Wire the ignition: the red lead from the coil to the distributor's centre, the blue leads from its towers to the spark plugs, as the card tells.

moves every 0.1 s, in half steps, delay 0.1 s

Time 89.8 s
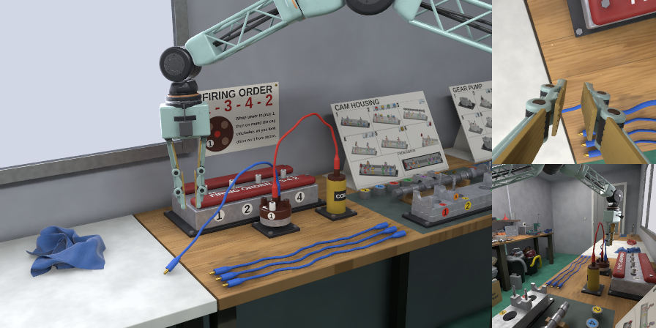C517 R460630596502600491600499509024e567504579

R482512453488536501500
R479512453488536501500
R481510455490536503500
R482510456491536504500
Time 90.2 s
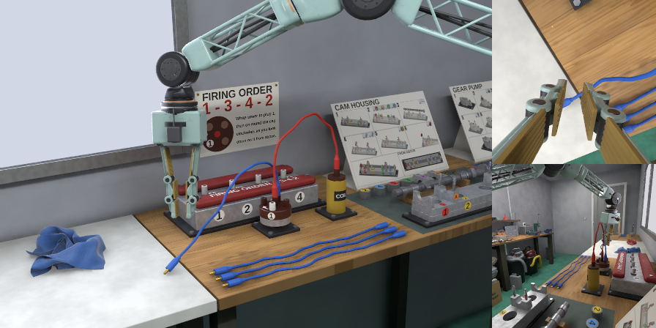C517 R456633586498599484598499481024e565506577

R485510464491530504500
R491506474492522503500
R495506486495512504500
R498502494497506502500
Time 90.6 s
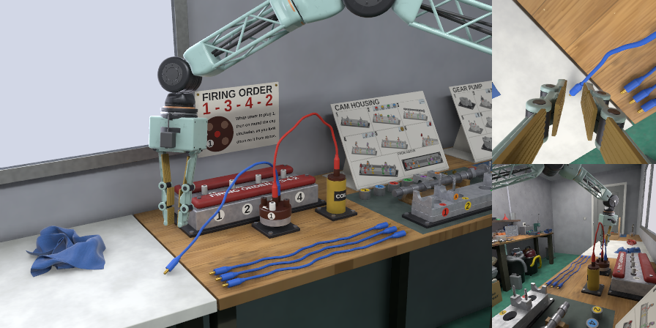C517 R453635579493598480592499462024e565505575

R499500498
hold
hold
R498508491498506501500
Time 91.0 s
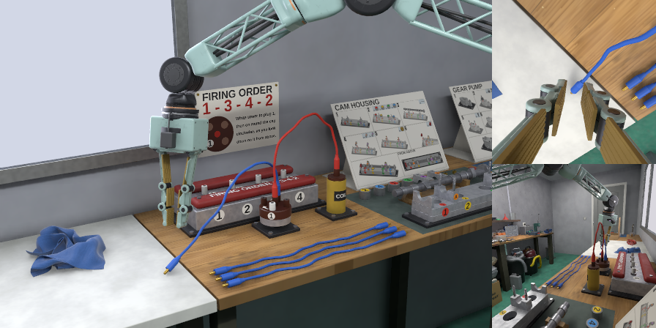C517 R453634579492597479592500460024e566504575

R495516481497514502500
R490526470494522505500
R488534464492528506500
R489542463492532506500
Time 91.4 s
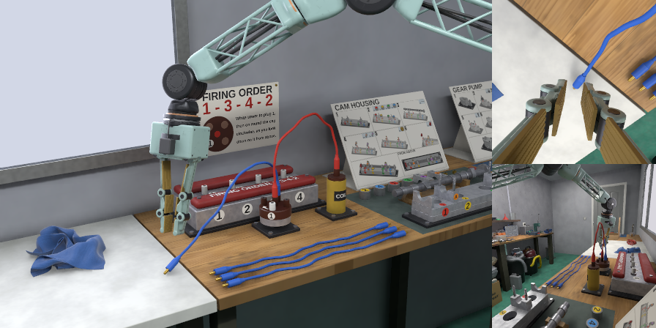C517 R451639574487597477586500449024e566503574

R489542463493530508500
R491538469493526508500
R494534479495520506500
R500540493
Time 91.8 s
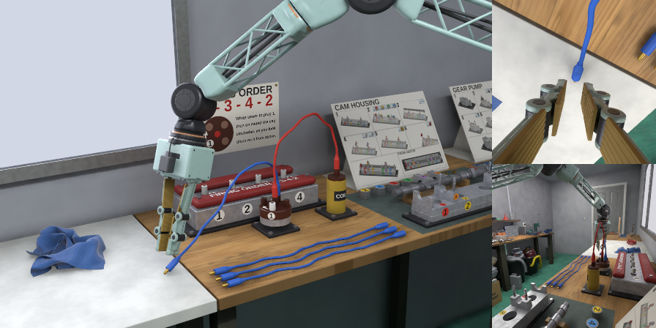C517 R449648567478595476574500432024e565503570

R506544501498504501500
R506538505
R504520505
R500506503
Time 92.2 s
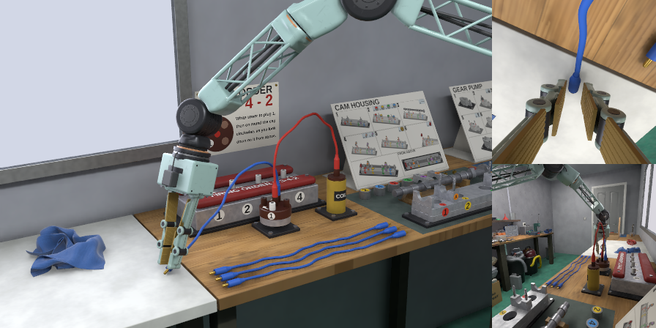C517 R450656567476594476571500430024e564506571

hold
R500500500500500500476
hold
hold
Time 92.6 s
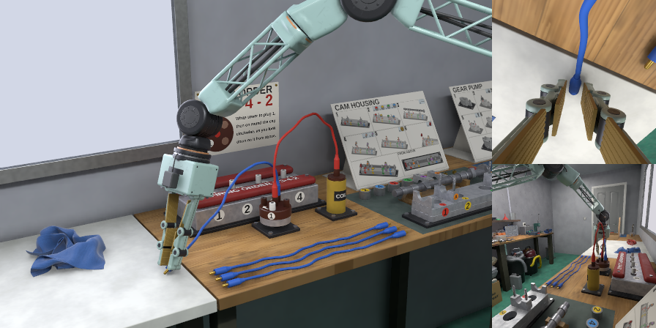C517 R450656567476594476571500430024e564507571

hold
hold
hold
hold
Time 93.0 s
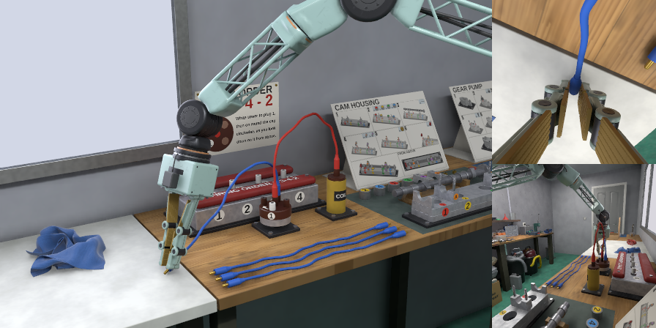C517 R450656567476594476571500430014e564507571

hold
R502480506502500499500
R506458518503500498500
R513444540505502494500
R520450563510502490500
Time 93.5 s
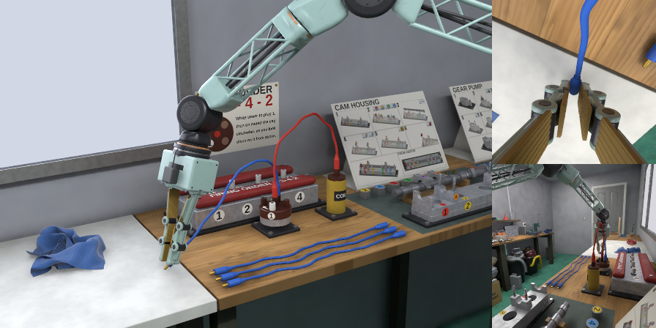C517 R450652569476594477571501430014e565503571

R524454582512504486500
R527454592515504484500
R529460598517504482500
R531466600518504481500
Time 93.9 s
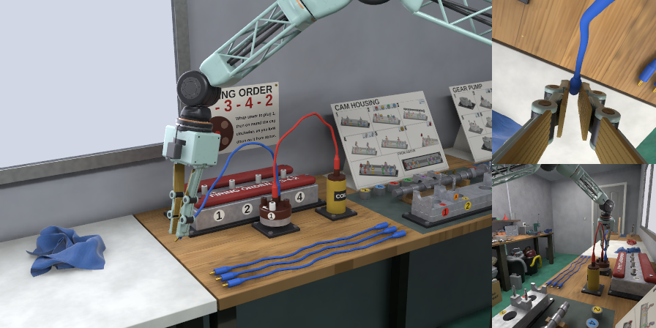C517 R455641585483597485570500428014e568498576

R529466601517506482500
R529468601518506481500
R530470603518506481500
R529474601518504481500
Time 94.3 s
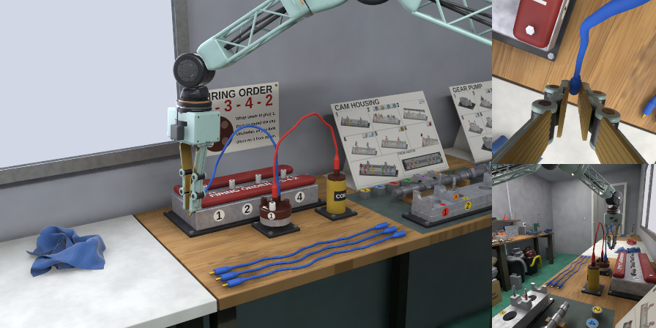C517 R462633606495600495567500426014e570499583

R530476603518504481500
R531478604517506479500
R533480603517506479500
R536484603517506479500
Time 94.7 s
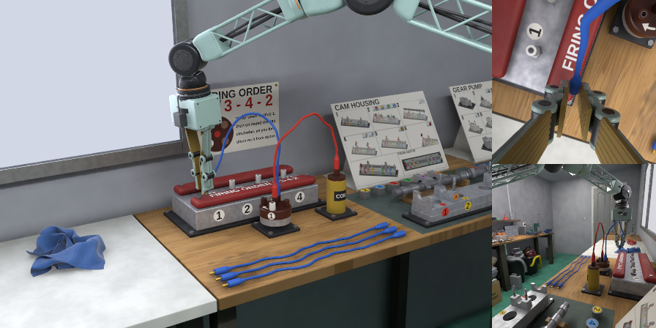C517 R468627628508600506564500423014e569506590

R541482600519506478500
R545480596519506478500
R555480592519508478500
R564478587517510477500
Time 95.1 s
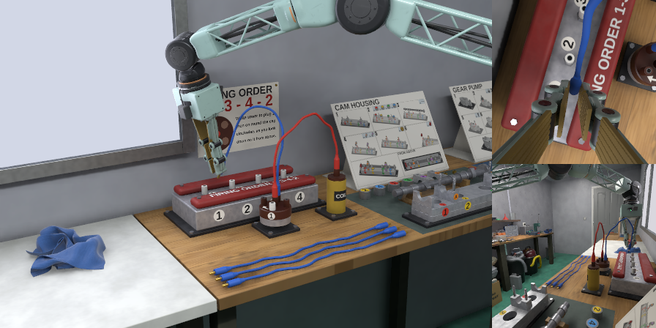C517 R477623649522596516560500420014e567516597

R575478576519512475500
R585482569518512474500
R594484557517514472500
R598494549515514474500
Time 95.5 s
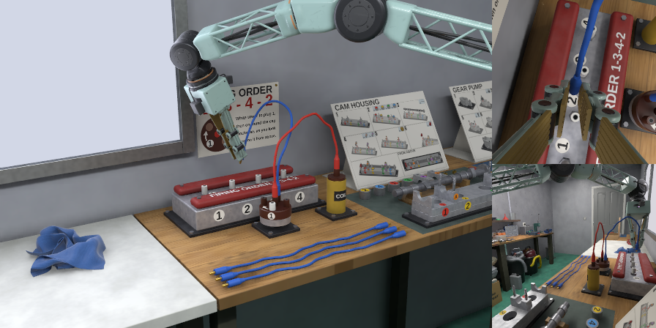C517 R492618666537590524553500415014e568520603

R600508542515514474500
R598520536512514473500
R576534528509512478500
R553542517506510485500
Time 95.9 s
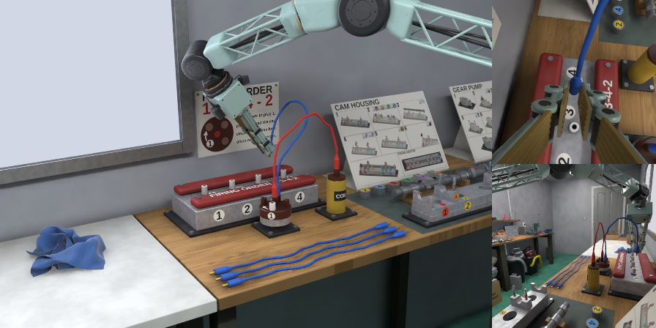C517 R513619676554580527545501410014e571518607

R528538507504506489500
R510528503
R500516500
R503510500
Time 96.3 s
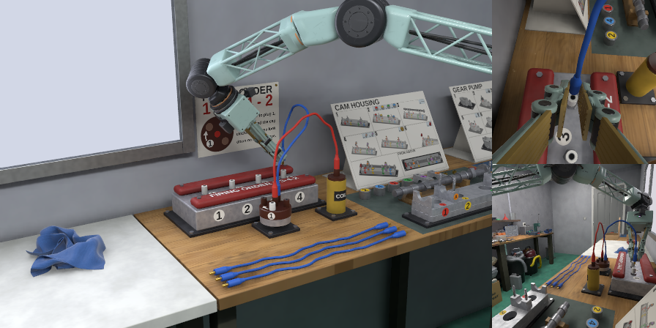C517 R520626678561574527540500408014e570524610

hold
R500500500
hold
hold
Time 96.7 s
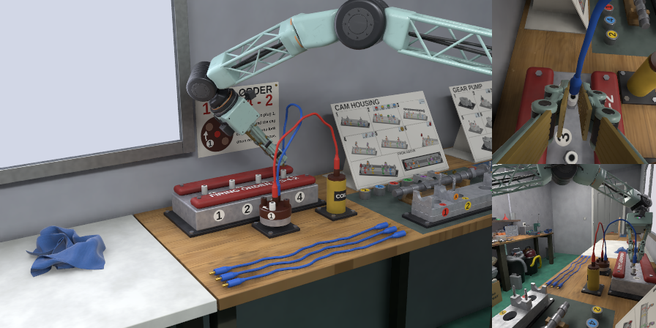C517 R520628678561574527540500408014e570525610

R502506499
R502514499
R500516500
R499514498
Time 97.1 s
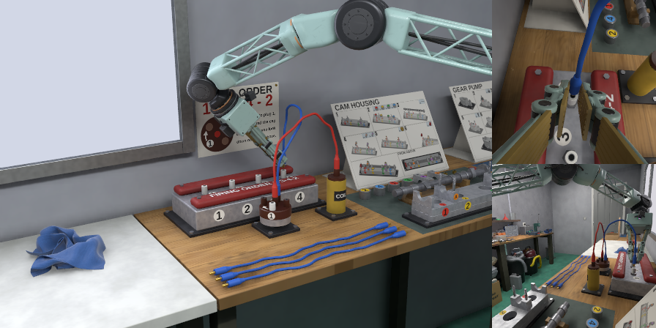C517 R520629678561574527540500408014e570525610

R499516498500498503500
R500522500
R500524500498500504500
R500526500496500505500
